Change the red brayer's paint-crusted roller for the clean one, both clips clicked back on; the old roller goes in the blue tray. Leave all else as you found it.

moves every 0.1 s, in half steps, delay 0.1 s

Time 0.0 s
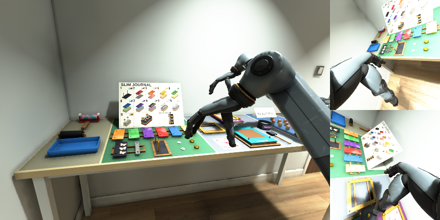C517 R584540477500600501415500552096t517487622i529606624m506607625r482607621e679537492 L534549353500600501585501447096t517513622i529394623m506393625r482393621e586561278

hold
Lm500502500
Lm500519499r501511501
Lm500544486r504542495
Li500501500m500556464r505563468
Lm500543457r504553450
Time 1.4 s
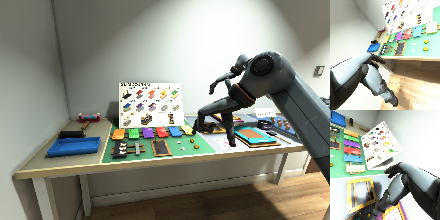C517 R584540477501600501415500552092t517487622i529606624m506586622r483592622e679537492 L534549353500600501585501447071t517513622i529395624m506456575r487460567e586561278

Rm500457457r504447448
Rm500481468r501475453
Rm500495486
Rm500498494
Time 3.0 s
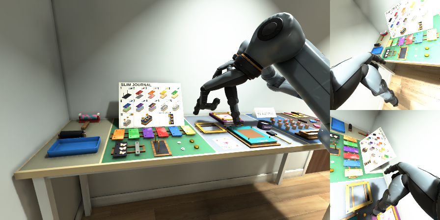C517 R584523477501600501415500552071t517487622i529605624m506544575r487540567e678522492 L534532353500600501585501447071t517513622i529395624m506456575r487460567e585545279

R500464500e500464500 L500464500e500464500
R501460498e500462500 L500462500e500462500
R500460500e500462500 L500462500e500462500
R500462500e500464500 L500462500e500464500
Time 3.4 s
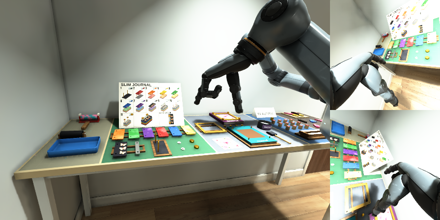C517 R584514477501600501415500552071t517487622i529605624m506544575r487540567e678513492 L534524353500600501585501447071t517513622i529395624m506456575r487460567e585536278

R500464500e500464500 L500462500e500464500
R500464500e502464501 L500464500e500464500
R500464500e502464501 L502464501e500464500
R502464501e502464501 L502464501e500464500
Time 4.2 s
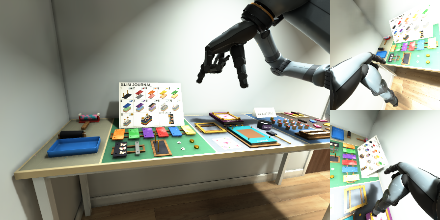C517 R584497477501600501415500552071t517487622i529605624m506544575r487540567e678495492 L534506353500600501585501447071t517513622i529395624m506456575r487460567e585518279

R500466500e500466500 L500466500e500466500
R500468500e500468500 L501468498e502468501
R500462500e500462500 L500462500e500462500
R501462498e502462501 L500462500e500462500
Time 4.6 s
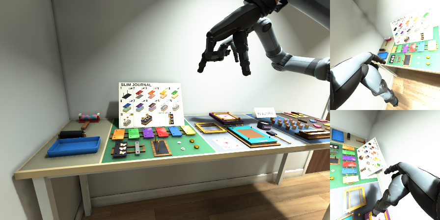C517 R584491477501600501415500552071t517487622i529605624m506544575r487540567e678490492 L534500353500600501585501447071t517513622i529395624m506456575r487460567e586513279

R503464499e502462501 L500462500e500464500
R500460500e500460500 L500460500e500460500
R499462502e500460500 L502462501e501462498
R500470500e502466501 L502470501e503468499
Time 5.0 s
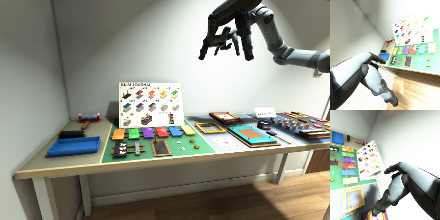C517 R584481477501600501415500552071t517487622i529605624m506544575r487540567e678479492 L534490353500600501585501447071t517513622i529395624m506456575r487460567e586502278

R500478500e504472502 L500478500e503476497
R500488500e504484502 L500488500e503486499
hold
hold
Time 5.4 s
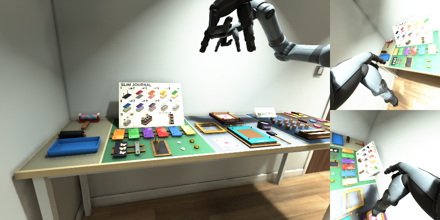C517 R584478477500600501415500552071t517487622i529605624m506544575r487540567e679475492 L534487353500600501585501447071t517513622i529395624m506456575r487460567e586499278

hold
hold
hold
R496508494500504500500t500505501i499490501 L505508509500502500500t500495501i499510501
R488522488500510500500t500510502i498485502 L509522519501506498500t500490502i499515502
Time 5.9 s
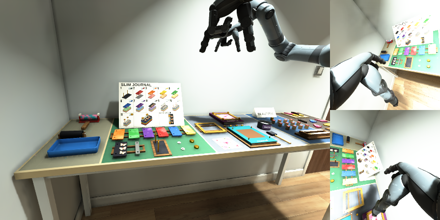C517 R584478477500600500415500553070t517487622i529605624m506544575r487540567e679475492 L534487353500600501585501447071t517513622i529395624m506456575r487460567e586499278

R477544479502516501500t500510501i499485501 L515542535500510496500t500490501i499515501
R465562470502522501500t500512500i499487500 L520560550501514494500t500488500i499513500
R461572463502528501500t500512500i499489500 L525570559501516494500t500488500i499511500
R460576463502530501500t500513500i499488500 L526572561502518496500t500487500i499512500
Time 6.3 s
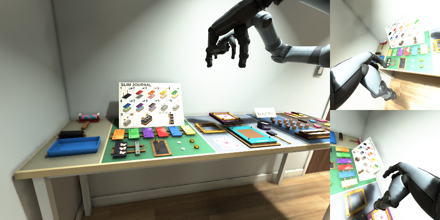C517 R578489471500600501423499564047t517501623i527586625m506544575r487540567e673478491 L538498362503600501580498440048t517499623i527414625m506456575r487460567e586502279

R459578460502530501500t500514500i499489500 L529574563502518496500t500486500i499511500
R459576460502528501500t500512500i500495500 L532572562502518496500t500488500i500505500
R459578460504528502500t500499500 L532572562502518496500t500501500
R460578461504530502500t501511499i499486497m500500499r500501499 L530572561501518498500t501489499i499514497m500500499r500500498
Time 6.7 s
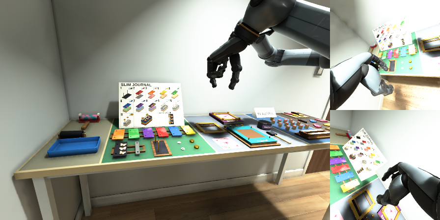C517 R568509462500600503442498581027t517516624i526575625m506544575r487540567e658486484 L545517378507600500569496428028t517484624i526425625m506456575r487460567e585509283

R461578459502530501500t500498500i500498500m500500501r500501500e448510464 L530574561501518498500t500502500i500502500m500500501r500500499
R459576458501528503500t500504500m500500501e446502459 L530574561501518498500t500496500m500500501
R461572463501528503500t499500500r500500501e448510455 L531572559502518501500t499500500r500500501
R467568466502526501500 L533574560502518501500
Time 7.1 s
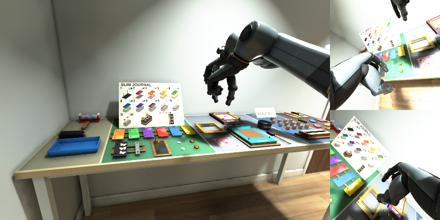C517 R559526453500600504462496592024t517518624i526572625m506544576r487541566e646489475 L552533391507600499559495419024t517482624i526428625m506456575r487460566e584515289

R475550476502518501500m500500499 L533576560502518501500m500500499
R483528484500510500500t500501500 L532572562502518501500t500499500
R494512493500504500500 L535572559500516500500
L535572559501516498500
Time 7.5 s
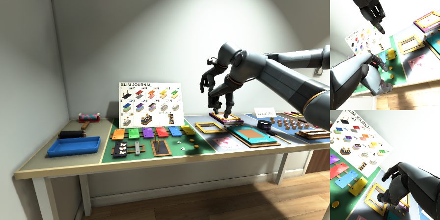C517 R555534449501600505471496596023t517519623i526573625m506544575r487541567e640492469 L559550405507600498547495412023t517481623i526427625m506456575r487460567e583524298

L533570554503514499500
L531564549502512501500
R500500500 L523550536500510500500
L516530524
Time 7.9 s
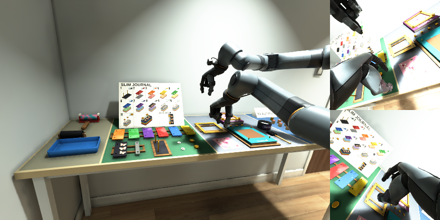C517 R555533449501600505471495596022t517519623i526573625m506544575r487541567e640492469 L566563416508600498538495408023t517481623i526427625m506456575r487460567e584530306

L509514510503502499500
hold
hold
hold
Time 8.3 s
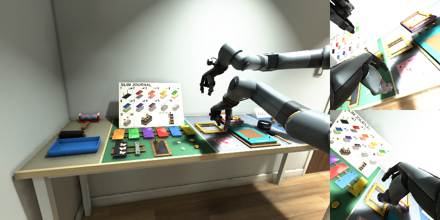C517 R555534449501600505471496596022t517519623i526573625m506544575r487541567e640492469 L567565417508600499537496407023t517481623i526427625m506456575r487460567e585531307

hold
hold
B500500502
B500500508
B500500518
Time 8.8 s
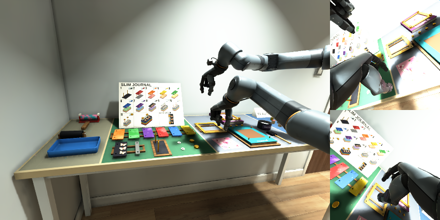C517 R554534449501600505470496595022t517519623i526573625m506544575r487541567e639492469 L566565416508600499538496408023t517481623i526427625m506456575r487460567e585531306

B500500529
R498500495 B500500538
L500500496 B500500546
B500500552
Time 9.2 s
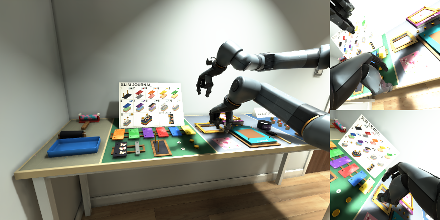C517 R546534433500600505460496591022t517519623i526573625m506544575r487541567e628492463 L561565403508600500548496412023t517481623i526427625m506456575r487460567e592531295

L499498497 B500500558
R501498498 B500500564
B500500570
R499500497 B500500575
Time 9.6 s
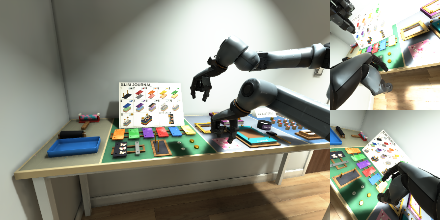C517 R535533405499600505443496582022t517519623i526573625m506544575r487541567e610492450 L556565378508600501564496423023t517481623i526427625m506456575r487460567e607531278

B500500577
B500500579
B500500581
R502498501 B500500581
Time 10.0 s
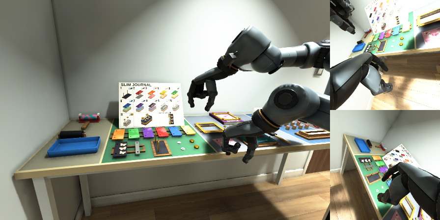C517 R529534368498600504425496566022t517519623i526573625m506544575r487541567e591492429 L556565346508600503581496441023t517481623i526427625m506456575r487460567e630531262

B500500579
B500500576
B500500574
B500500569
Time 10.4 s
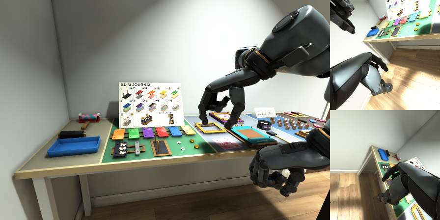C517 R533533331497600504411496546022t517519623i526573625m506544575r487541567e578492406 L564565316507600505592496462023t517481623i526427625m506456575r487460567e655531252

B500500563
B500500556
B500500550
R498500504 L499500502 B500500542
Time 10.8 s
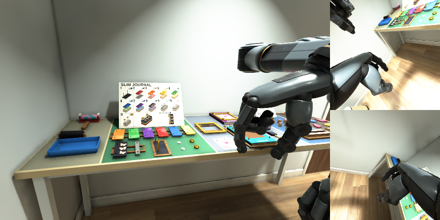C517 R541533304496600503405495530022t517519623i526573625m506544575r487541567e573492386 L574565296506600506598496479023t517481623i526427625m506456575r487460567e676531249

B500500534
B500500524
B500500515
R498500504 L498500504
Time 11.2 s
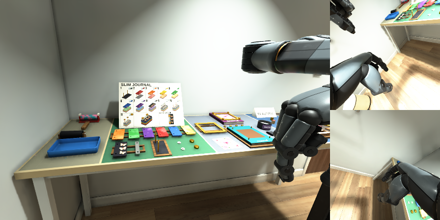C517 R546533293496600503403495522022t517519623i526573625m506544575r487541567e571492378 L580565287505600506599496486023t517481623i526427625m506456575r487460567e684531249

B503500499
B507500493
B513500487
B519500481
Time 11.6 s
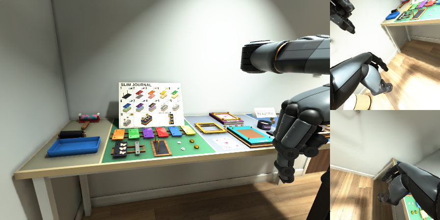C517 R543533294496600503403495523022t517519623i526573625m506544575r487541567e569492378 L577565288505600506599496485023t517481623i526427625m506456575r487460567e680531247

B525500477
R495502502 L496502500 B530499473
L497500501 B536499468
B540499465
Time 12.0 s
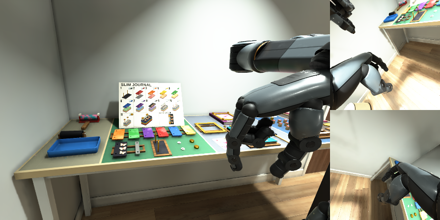C517 R526533301496600503405495531022t517519623i526573625m506544575r487541567e558492382 L559565291505600506597496477023t517481623i526427625m506456575r487460567e659531242

B545498462
R500502500500502500500 B549498457
R497502501 B553498455
B556498452
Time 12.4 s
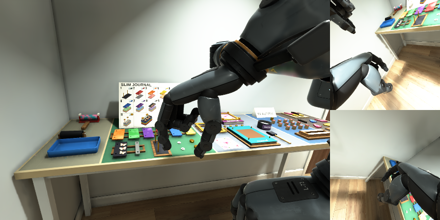C517 R503533311497600504410495542022t517519623i526573625m506544575r487541567e547492387 L535565298506600505594496466023t517481623i526427625m506456575r487460567e634531239

B559497448
R499500502 L498500504 B562497446
B565496445
B566496443
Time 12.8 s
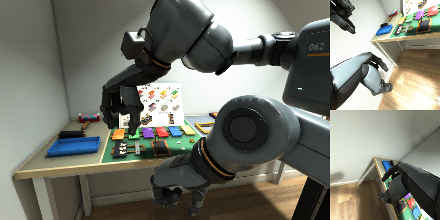C517 R468533333497600504419495558022t517519623i526573625m506544575r487541567e523492401 L497565315507600504586496450023t517481623i526427625m506456575r487460567e578531239

B567496442
B568496443
B569496442
B569496441
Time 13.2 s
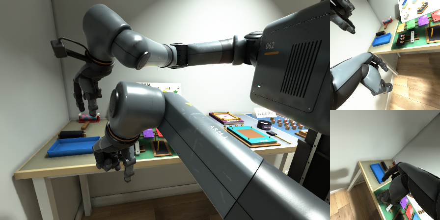C517 R441534358498600505429495571022t517519623i526573625m506544575r487541567e509492414 L467565335508600503577496436023t517481623i526427625m506456575r487460567e542531245

B568496442
B566496443
B566496444
B564496446
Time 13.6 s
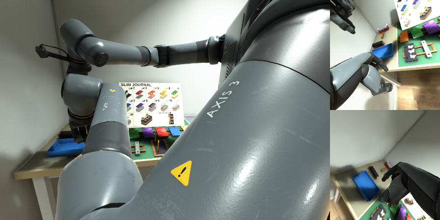C517 R414534395499600505445495584022t517519623i526573625m506544575r487541567e490492438 L434565367508600501562496422023t517481623i526427625m506456575r487460567e483531267

B561496448
B558497451
B555497454
B551497458
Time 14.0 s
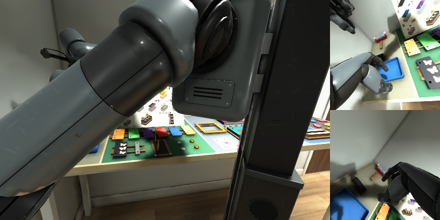C517 R398534427500600505459496591022t517519623i526573625m506544575r487541567e481492458 L414565396508600500549496413023t517481623i526427625m506456575r487460567e447531289

B547497460
B542498465
B538498470
L502498496 B534498473
